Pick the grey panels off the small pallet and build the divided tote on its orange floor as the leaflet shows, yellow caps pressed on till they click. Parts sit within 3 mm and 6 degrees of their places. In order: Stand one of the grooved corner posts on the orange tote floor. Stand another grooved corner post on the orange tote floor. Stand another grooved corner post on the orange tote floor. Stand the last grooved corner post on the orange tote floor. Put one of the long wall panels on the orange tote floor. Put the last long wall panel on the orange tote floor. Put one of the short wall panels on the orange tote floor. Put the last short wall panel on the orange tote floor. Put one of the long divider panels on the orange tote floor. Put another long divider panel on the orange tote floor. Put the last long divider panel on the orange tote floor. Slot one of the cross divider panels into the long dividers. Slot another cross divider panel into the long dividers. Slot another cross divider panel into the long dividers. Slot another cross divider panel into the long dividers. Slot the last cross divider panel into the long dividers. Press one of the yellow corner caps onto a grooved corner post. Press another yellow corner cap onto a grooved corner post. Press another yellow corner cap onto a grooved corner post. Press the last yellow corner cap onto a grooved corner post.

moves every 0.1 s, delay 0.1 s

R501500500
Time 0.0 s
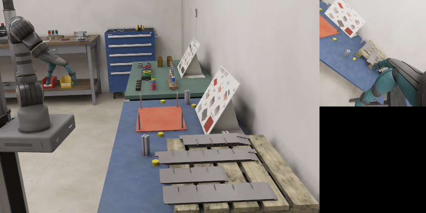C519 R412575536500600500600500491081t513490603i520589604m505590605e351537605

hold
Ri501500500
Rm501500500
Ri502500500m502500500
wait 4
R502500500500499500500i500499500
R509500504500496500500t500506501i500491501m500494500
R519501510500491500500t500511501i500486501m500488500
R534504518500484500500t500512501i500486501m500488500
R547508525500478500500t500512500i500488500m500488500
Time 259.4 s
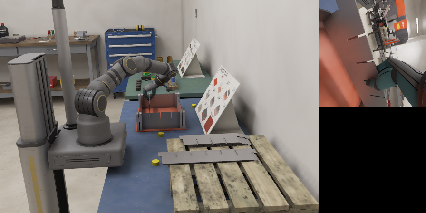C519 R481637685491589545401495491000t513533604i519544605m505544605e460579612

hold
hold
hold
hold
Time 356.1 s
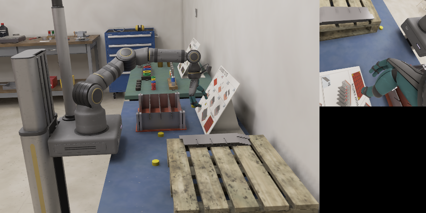C519 R550626626557581515434556450040t513513605i520566605m505565606e461573629

R542496431485489492500
R542497431484489493500
R542498431484489494500
R542498431483489495500
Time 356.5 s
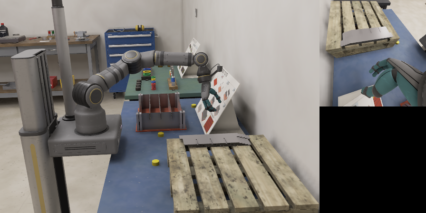C519 R563624605563577509445552434040t513513605i520566605m505565606e469576624

R541499431482488496500
R541500431480487497500
R540502430478486497500
R540504430475484498500
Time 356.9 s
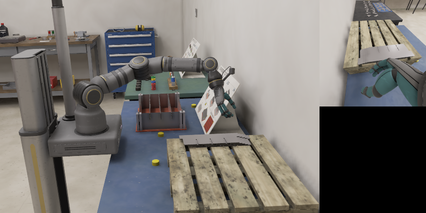C519 R577624583565576502457540419040t513513605i520566605m505565606e478582614

R538506433472482499500
R531509444471482499500e514531477
R524511457472482499500e508532491
R515511473476485499500e502526504
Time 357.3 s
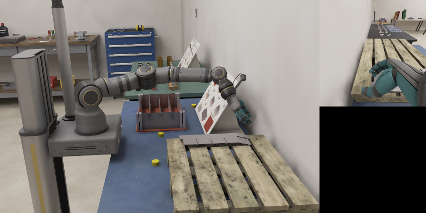C519 R589625561566574493473514405040t513513605i520566605m505565606e485590603

R509508484482489499500
R504506492489493499500
hold
hold
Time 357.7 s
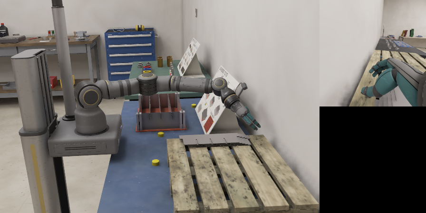C519 R593628554568571486488492401040t513513605i520566605m505565606e486597604

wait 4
R500500500
hold
hold
R499509500
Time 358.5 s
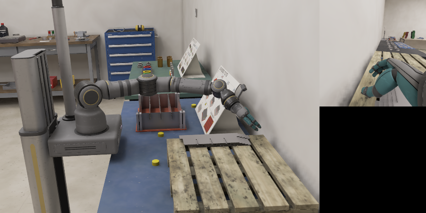C519 R593628553569571485488491401040t513513605i520566605m505565606e485598604

R499519500
R499528500
R499529499
R499525499
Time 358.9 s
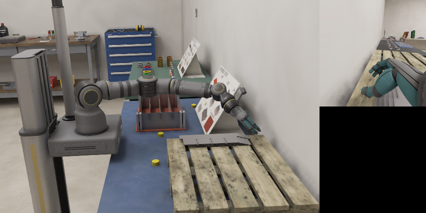C519 R593634554569571485488491401040t513513605i520566605m505565606e485601605

R499517499
R499512500
R499508500
hold
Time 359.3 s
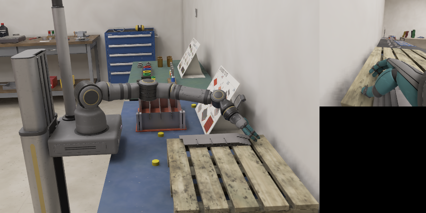C519 R593640553569571485488491401040t513513605i520566605m505565606e485604604

hold
R500502499
Rm500500499
hold
Rt499500499
R498501499m499500500
R494501499t498500500
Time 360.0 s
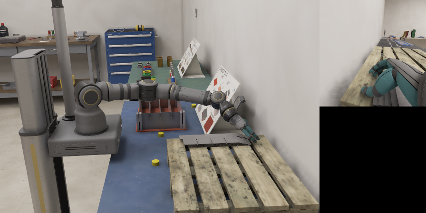C519 R592641554569571485488491401040t514513605i520566605m506566605e485604605

R490500499
R487500499t498500500
R485500499
R484500498t497499500
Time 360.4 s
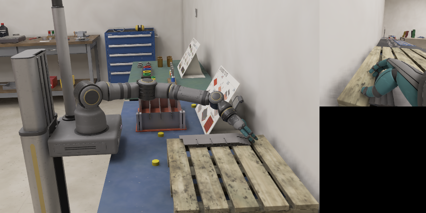C519 R590640554569571485489491401040t514513604i520566605m505566605e484603608

R483500498
R482501498
R480502498
R478502498
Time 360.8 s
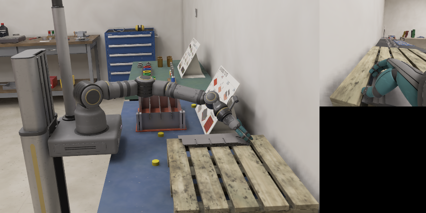C519 R585640553569571486489491401040t513513604i520566605m506565605e481602614

R477502498
R476502498
R476502497
R476502497t497500500m499501501
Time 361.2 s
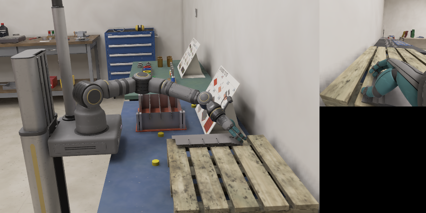C519 R578640553569571486489491401040t513513605i520566605m506565605e477598622

R476502497
R476502498
R476502498
R476502498
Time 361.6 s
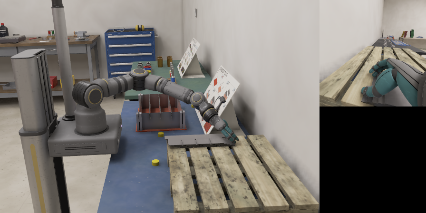C519 R571640553569571485489490401040t513513605i520566605m506566605e474596625

R476502498
R475502497
R476502497
R477502498t496499500
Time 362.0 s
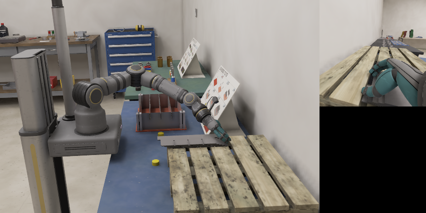C519 R564640552569571485489491401040t513513605i520566605m506566606e470592629

R482502498
Rm499500500
Rt496499499
hold
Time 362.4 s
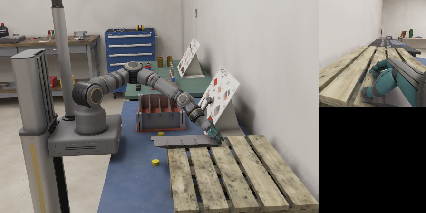C519 R558640552569571485489491401040t513513605i520566605m506566606e467589631

Rm499500499
hold
R498501498
R500497498
R502492499
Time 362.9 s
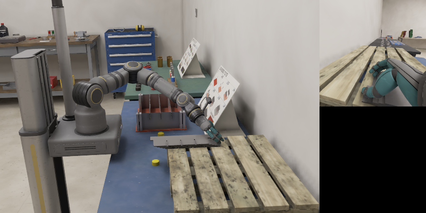C519 R557640552569571485489491401040t512513604i520566605m505566605e467589631

R503483499
R502476499t499500501
R501475499t502500501m501500501
R500479499t503501501
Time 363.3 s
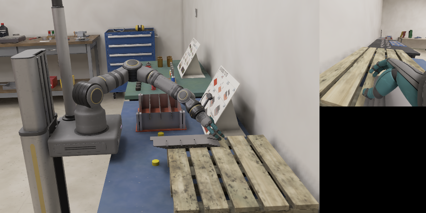C519 R558635552569571485488491401041t510512604i520566605m505566605e467587631

R500486499t503501500
hold
hold
hold
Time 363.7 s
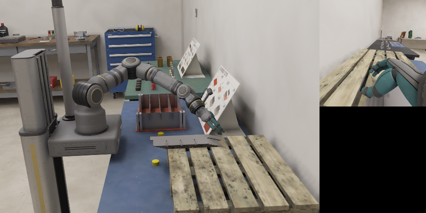C519 R558631552569571485488491401040t513513605i520566605m506566606e466584631

hold
R500490500t500506500i500494500m500494500
R500479500t500511500i500489500m500489500
R500472500t500505499i499497499m500497499
R500472499t500501500i499498500m500498500
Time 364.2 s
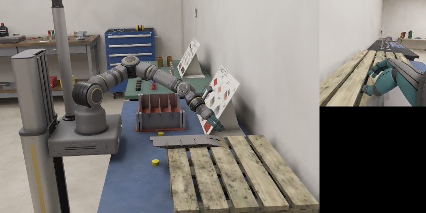C519 R558627552569571485489491401026t513520605i521559606m506559606e465583631

R501480499t500503500i500497500m500497500
Rt500504499i500497500m500496499
Rt501511498i500494499m499494498
R500499499t500502500i500498500m500498500
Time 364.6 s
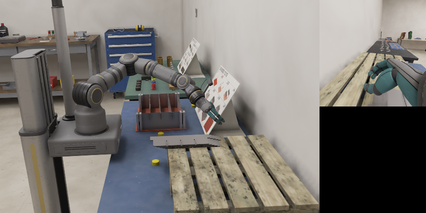C519 R558621552569571485488491401018t513525604i520556605m505555604e464579630

Rt500503500i500498500m500498500
Rt499497501i500500501m500501501
B498499500
B491494500
B480488500
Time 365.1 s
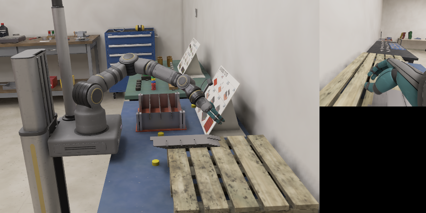C519 R558621552569571485488491401017t513525604i520554606m505555605e464579630

B469482500
B461476500
B454471500
B448468500
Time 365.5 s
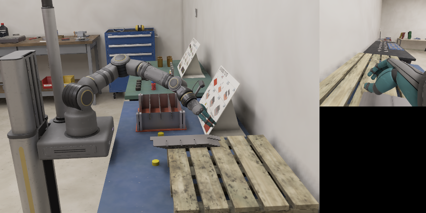C519 R547621544569571485488491401018t513524604i520554606m505555605e453579622

B443466501
B442465501
B443465500
B446467500
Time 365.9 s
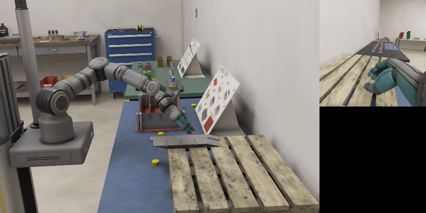C519 R525621529569571485489491401018t513524604i520554606m505555605e431579607

B451470500
B458474500
B466479500
B475485501
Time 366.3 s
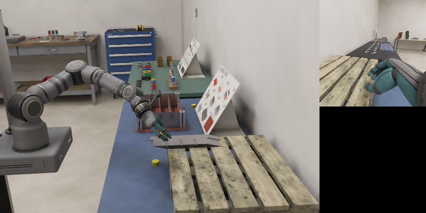C519 R504620515569571485489491401018t513524604i520554606m505555605e411579593

B486491501
hold
hold
hold
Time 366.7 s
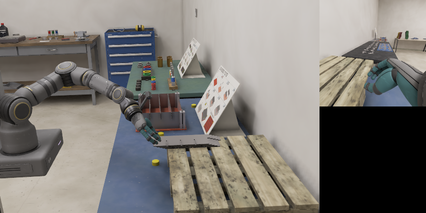C519 R498621510569571486489491401018t513524604i520554606m505555605e404579588

hold
hold
hold
R506498504504501498500
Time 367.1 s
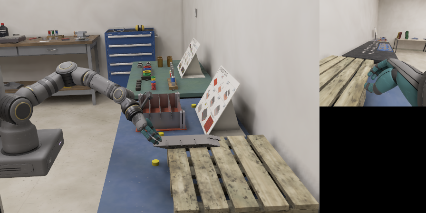C519 R498621510569571486489491401018t513524604i520554606m505555605e404579588

R512496508509503496500
R521493516516505493500
R528491522523507490500
R533490530530509486500
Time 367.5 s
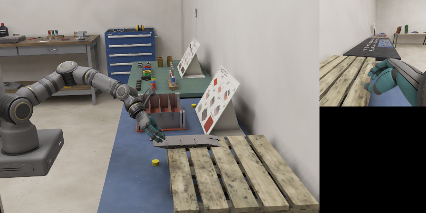C519 R502619514572569491485502401018t513524604i520554606m505555605e405578587

R533490535535511484500
R526492538539512482500
R517495540540512482500
R502499540541512482500
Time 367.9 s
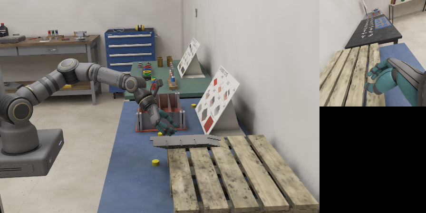C519 R513616526583555505477542412018t513524604i520554606m505555605e408575582

R489503540541512481500
R472509539541512481500
R460514538540512482500
R453516533536511485500
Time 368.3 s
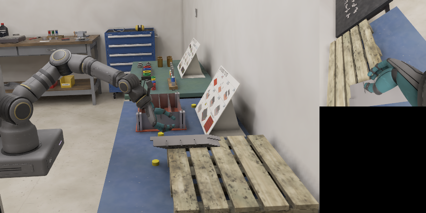C519 R509617539594531513481581444018t513524604i520554606m505555605e402565582

R452517528530509487500e462450469
R452518525526508490500e466468483
R450519523524508491500e466489508
R451518521523508491500
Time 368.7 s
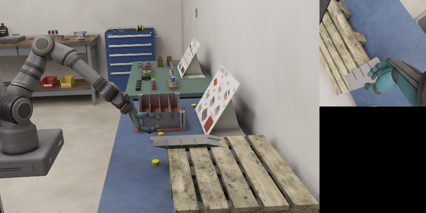C519 R494621549599512511491597477018t513524604i520554606m505555605e389549574

R460513516519507491500
R471507511514505492500
R484503505509503495500
hold
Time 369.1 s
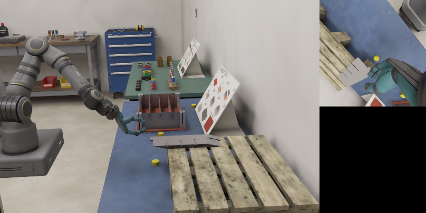C519 R481626555600501505499600498018t513524604i520554606m505555605e379551583

hold
hold
hold
R502509500
R504519500
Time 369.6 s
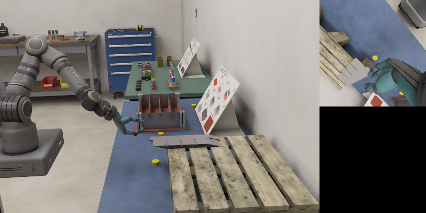C519 R480626555600500504500600500018t513524604i520554606m505555605e377552584

R506530500
R508536500
R510534499
R513527499
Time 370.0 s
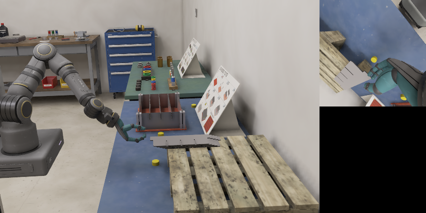C519 R482635555600500504500600500018t513524604i520554606m505555605e382559589

R515517500
R515508500
R511503500
hold
